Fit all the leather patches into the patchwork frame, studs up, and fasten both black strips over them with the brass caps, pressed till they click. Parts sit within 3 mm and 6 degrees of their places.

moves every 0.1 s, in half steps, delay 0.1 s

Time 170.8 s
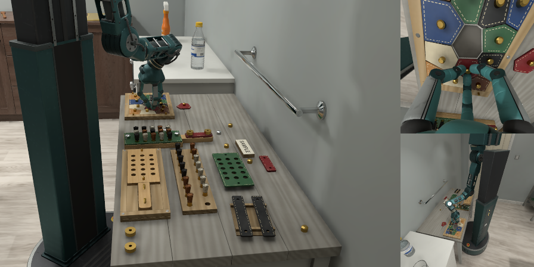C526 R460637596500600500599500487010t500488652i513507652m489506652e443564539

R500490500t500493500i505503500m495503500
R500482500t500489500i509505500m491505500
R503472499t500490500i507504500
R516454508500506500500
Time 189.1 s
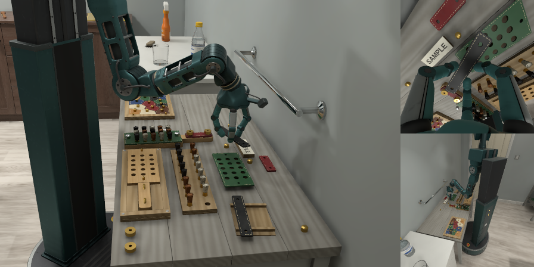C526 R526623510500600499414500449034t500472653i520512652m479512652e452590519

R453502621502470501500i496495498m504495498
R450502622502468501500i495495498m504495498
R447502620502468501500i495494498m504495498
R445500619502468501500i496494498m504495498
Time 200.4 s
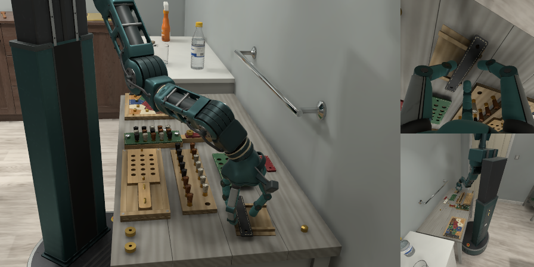C526 R529637433500600500400500494047t500468652i527516653m472516653e469573482

R500508500t500505500i495497500m504497500
R500506500t500499500i499499500m504497500
Rt500499500m505497500
hold
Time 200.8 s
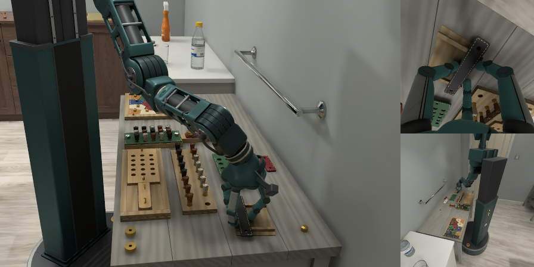C526 R529639433500600500400500494039t500472653i523513653m476514653e469572482

Rm505497500
Rt500503499i496498499m503498499
Rt500507498i492495497m506496497
Rt500508497m506496496
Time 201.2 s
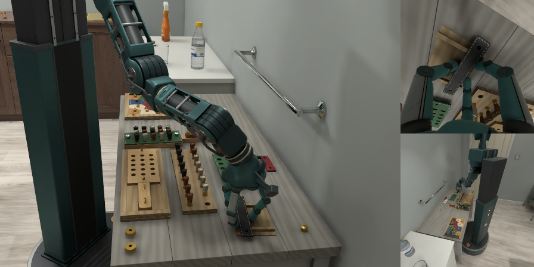C526 R529640433500600500400500494037t500470653i523513653m479512653e469572482

Rm506496497
Rt500507498
hold
Ri496497498m505496498
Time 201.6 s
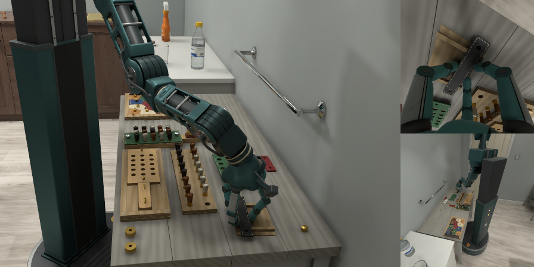C526 R529640433500600500400500494033t500471652i520512652m481511652e469572482

hold
Ri496497498m504496498
Ri496496499m504496498
Ri497496499m504496498
Ri497496499m504495498
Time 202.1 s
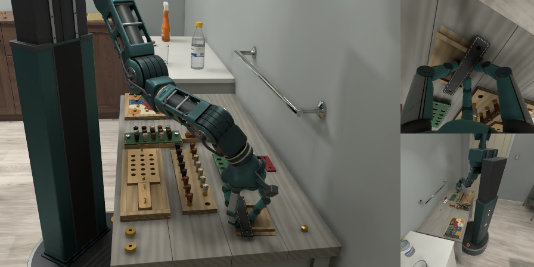C526 R529640433500600500400500494033t500471653i520511652m481511652e469572482

Ri497496498m504495498
R500496500i497496498m503495498
R500492500i497496498m503495498
R499484502i497496498m503495498
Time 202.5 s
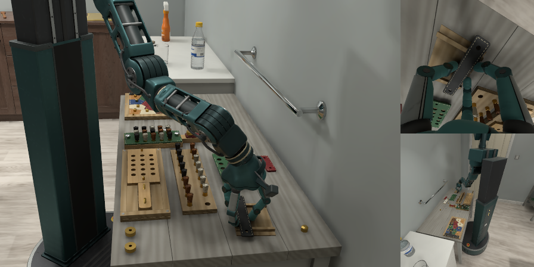C526 R529639433500600500400500494033t500471653i520511652m481511652e469572482

R499474502499498502500t500508498i497496499m503495499
R501454510i498496499m503495499
R504438524500494500500i498496499m503495499
R506436560502484501500i497495498m503494497
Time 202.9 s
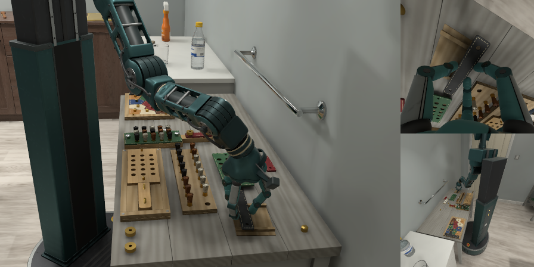C526 R529634433500600500400500493033t500471653i520512652m481511652e469573483

R507448593502476501500i497495498m503494497
R504468617500470500500i498495498m503494497
R500488628500468500500i498495498m503495498
R492500633502466501500t500508497i498495499m502495499
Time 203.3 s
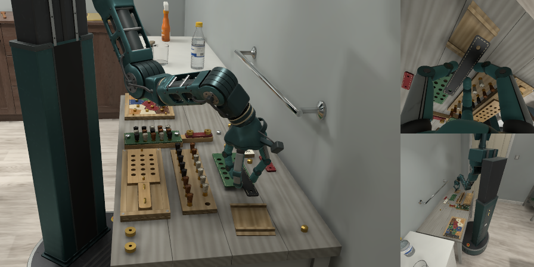C526 R530623451500600499402500478033t500471653i520511652m481511652e467579493

R489502631502466501500i498495499m502495499
R483502630502466501500i498495499m503495499
R475500630502466501500i498495498m503494498
R468500628502466501500i498495498m503494498
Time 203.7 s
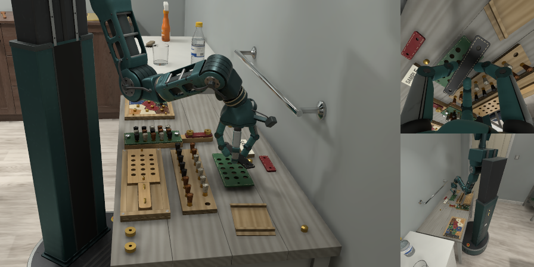C526 R528622478500600499411500455033t500471653i520512652m480511652e461586507

R461500626502466501500i498495498m503494498
R456502623502466501500i498495499m503495498
R453502621503466499500i498495499m503495498
R448500618503466499500i498495499m503495498
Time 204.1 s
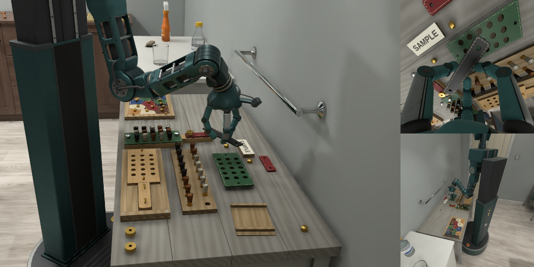C526 R520622505500600499425499434033t500471653i520512652m481511652e451591518

R441500617502464501500i498495499m503495498
R436500613502464501500i498495498m503495498
R431500610502464501500i498495498m503495498
R426500607502462501500i498495498m503495498
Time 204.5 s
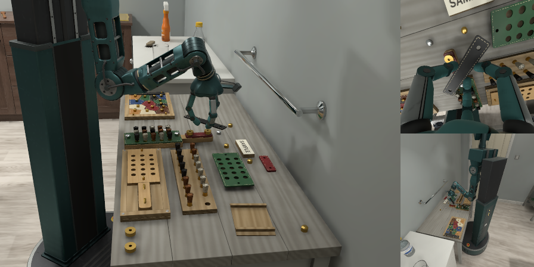C526 R507622530500600499445499417033t500471653i520512652m481511652e438592524

R421502604502462501500i498495499m503495498
R417502599503460502500i498495499m503495498
R412500596503460502500i498495499m503495498
R410500591502460501500i498495499m503495498
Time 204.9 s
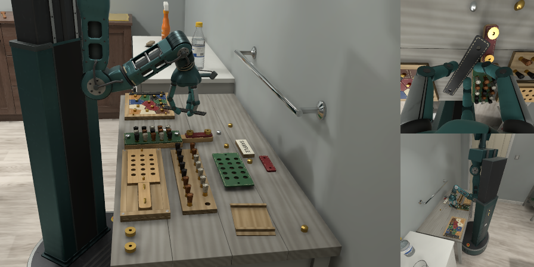C526 R488622555500600499474499403033t500471653i520512652m481511652e425592521

R410502584502458501500i498495499m503495498
R411508577503458502500i498495499m503495498
R418518567503462502500i498495498m503495498
R436538548502470501500i498495498m503495498
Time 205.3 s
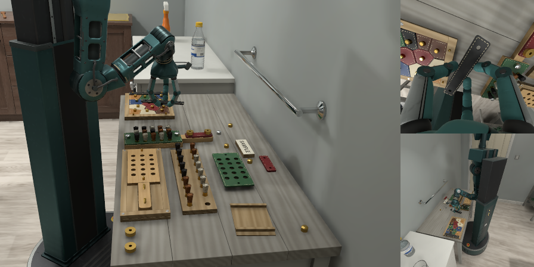C526 R471623570500600499500499400033t500471653i520512652m481511652e423591516

R459556529502480501500i498495498m503495498
R482552515i498495499m503495498
R494534506i498495499m503495498
R500516500i498495499m503495498
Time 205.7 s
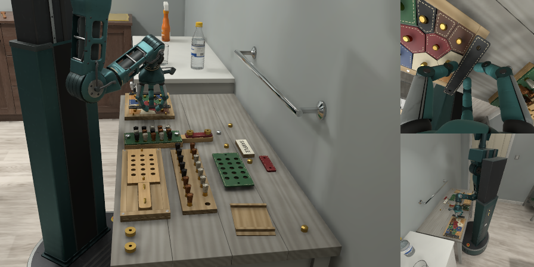C526 R462632577500600499516499401033t500471653i520512652m481511652e423591511

R500506500i498495499m503495499
Ri498495499m503495499
Ri498495499m503495499
Ri498495498m503495498
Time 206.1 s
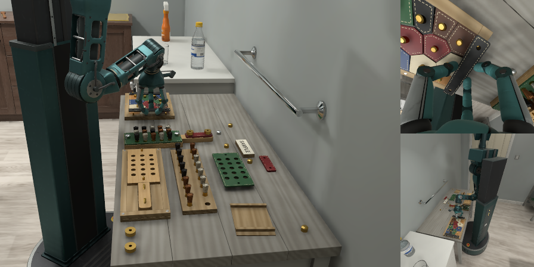C526 R461634577500600500516500401033t500471653i520512652m480511652e422590510

Ri498495499m503495498
Ri498495499m503495498
Ri498495499m503495498
Ri498495498m503495498
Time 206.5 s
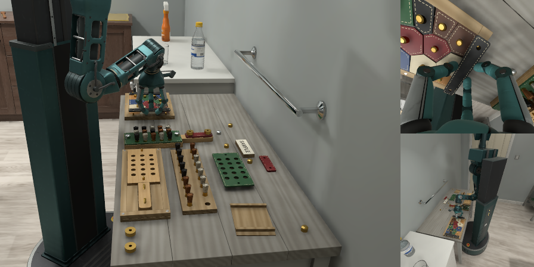C526 R461634577500600500516500401033t500471653i520512652m481511652e422590510

Ri498495498m503495498
Ri498495498m503495498
R501502498500498500500i498495499m503495498
R501504498i498495499m503495498
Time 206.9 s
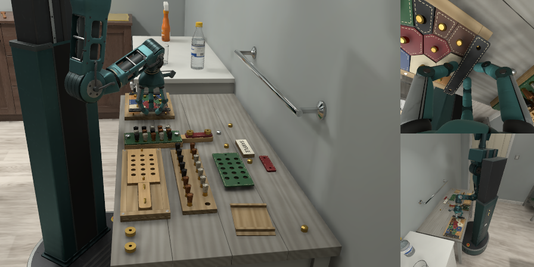C526 R461634577500600500516500401033t500471653i520512652m481511652e422590511

R500506500i498495499m503495498
R500506500i498495498m503495498
R500506500i498495498m503495498
R500506500i498495498m503495498
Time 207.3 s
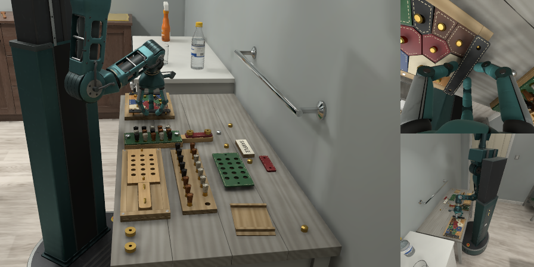C526 R462635577500600500517500401033t500471653i520512652m481511652e422590510

R500506500i498495499m503495498
R500504500i498495499m503495498
R500502500i498495499m503495498
R500502500i498495499m503495498
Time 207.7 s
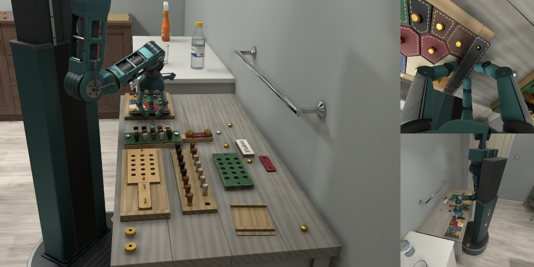C526 R462636577500600500516500401033t500471653i520512652m481511652e422590510

Ri498495498m503495498
Ri498495498m503495498
Ri498495498m503495498
Ri498495499m503495498
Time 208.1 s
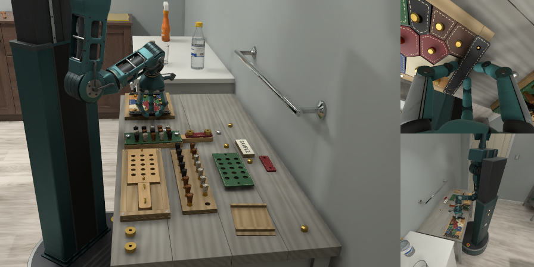C526 R462637577500600500516500401033t500471653i520512652m481511652e422590510

Ri498495499m503495498
Ri498495499m503495498
Rt500506498i499496499m502496499
Rt500502500i500499500m501499500
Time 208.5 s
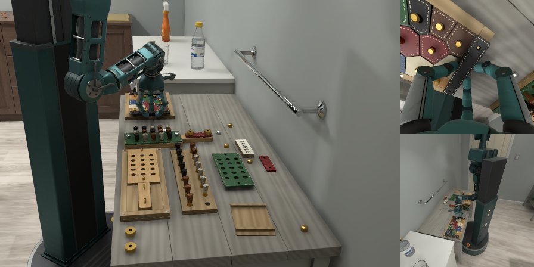C526 R462637577500600500516500401033t500471653i520512652m481511652e422590510

R500498500t500499500i501500500m499500500
Rt500499500i501501500m499501500
R502498501t500498500i502501500m498501500
R503492499t500498500i503501500m498501500
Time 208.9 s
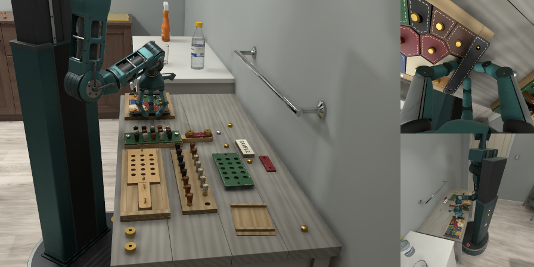C526 R462636577500600500517500401037t500469653i521512652m479512652e422590510

R501486498t500497500i503502500m497502500
R501480498i503502500m497502500
R500476500t500501499i504502500m495503500
R500484500
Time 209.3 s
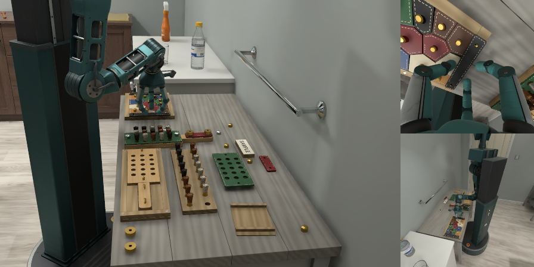C526 R462633577500600500517500401043t500466653i524514652m476514652e422590511

hold
Rt500501500
Rt500501500
R500498500t500502500i498499500m502499500
R501488498t500505500i496498500m504498500
R508474495
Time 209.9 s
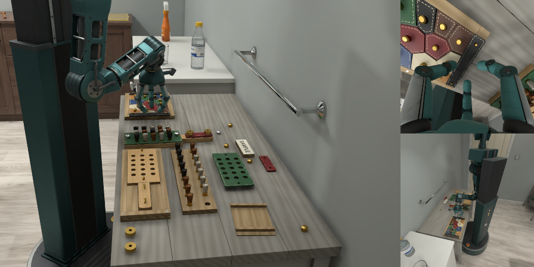C526 R462632577500600500516500401045t500469652i527515652m473515652e423591511

R524462484500504500500t500505500i497498500m504498500
R542458469500510500500t500503499i496498499m504498499
R565468450500514500500t500501500i499499500m501499500
R582482437498516499500t500502499i497498499m503498499
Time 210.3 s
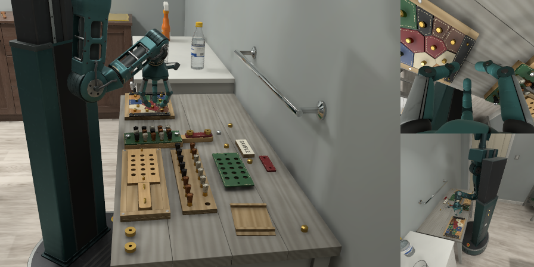C526 R467625573500600501513501401035t500474652i522513652m478513652e423591514

R597494428498520499500t500505499i494497498m506497498
R606500421497522501500t500501500i499500500m501499500
R611500417499522502500t500499501i502501501m498501501
R613500417498522499500
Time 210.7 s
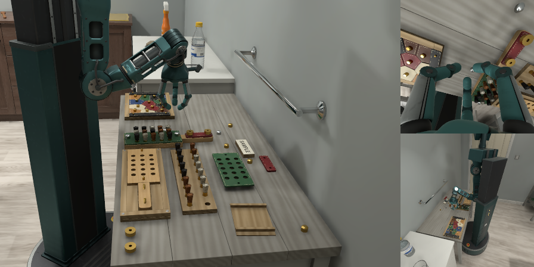C526 R486622559500600501499501400026t500478651i518511651m482510651e429592523

R613502417498524499500t500498501
R611502417498524499500
R610508419498522499500
R603518422498520499500
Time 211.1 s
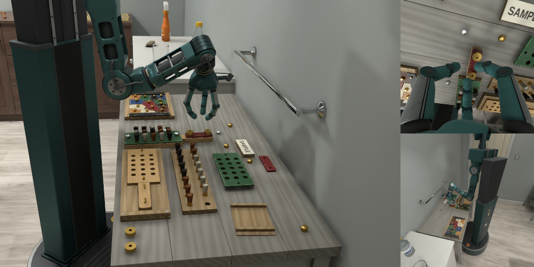C526 R510622541499600501482501402033t500475653i522512652m479512652e446592524

R580540441498516499500
R553556462498512499500
R525552482
R509536493
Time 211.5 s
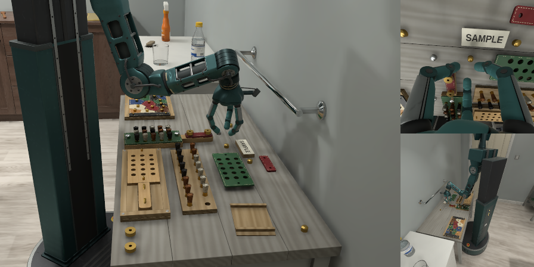C526 R527630528499600501471500404033t500475653i522512652m478512652e459589521

R501518498
R500506500
hold
hold
